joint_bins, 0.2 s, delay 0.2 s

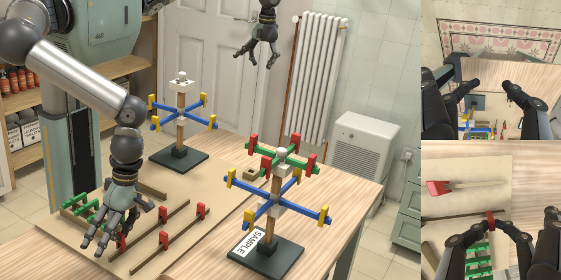R joints 99 45 -127 81 -65 5 -145, 572 -412 73, 0 -13 -99, 0 -99 13, 4, tips 0 -11 143, 23 95 135, 0 11 146, -23 94 136. L joints 139 60 -134 106 -84 22 -51, 478 403 296, -1 -1 -100, 100 0 -1, 40, tips 0 30 145, 23 -101 130, 0 -28 147, -23 -100 131. Torso joints 821. Base. Camera 1214 -1026 795, -49 74 -46, 82 57 6

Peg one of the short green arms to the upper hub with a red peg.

139 144 132 162 117 122 143 0 128 128 128 128 124 131 128 128 127 128 126 129 128 128 128 127 128 128 128 81 128 128 128 128 128 128 128 128 128 128 128 128 128 128 128 128
